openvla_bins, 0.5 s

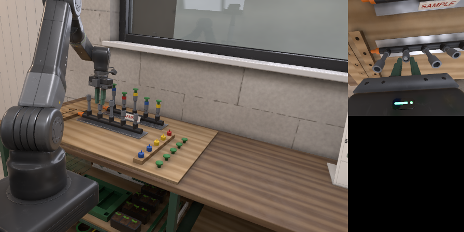R -365 -71 1208, -13 96 26, 91 22 -36, 22. Base. Camera 508, 10 -94 -34

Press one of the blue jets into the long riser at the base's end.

132 113 121 127 128 128 90 128 128 128
